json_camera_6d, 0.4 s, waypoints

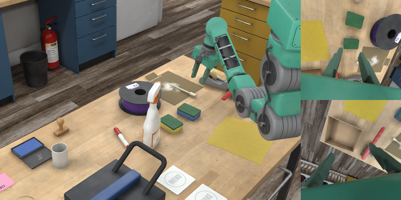R 559 -191 1749, -5 83 56, -100 -2 -6, 104. L 201 -84 1724, -24 81 53, -65 -54 53, 44. Base. Camera 1081, 5 -83 -55
{"right": {"position": [0.559, -0.191, 1.749], "rotation": [0.041, 0.557, -0.830, -0.998, -0.017, -0.060], "gripper": 0.104}, "left": {"position": [0.201, -0.084, 1.724], "rotation": [-0.717, 0.221, -0.661, -0.655, -0.539, 0.530], "gripper": 0.044}, "base": [0.000, 0.000, 0.000]}

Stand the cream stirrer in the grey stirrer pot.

{"right": {"position": [0.559, -0.191, 1.749], "rotation": [0.041, 0.556, -0.830, -0.998, -0.017, -0.060], "gripper": 0.104}, "left": {"position": [0.213, -0.090, 1.770], "rotation": [-0.871, 0.019, -0.492, -0.391, -0.632, 0.669], "gripper": 0.044}, "base": [0.000, 0.000, 0.000]}
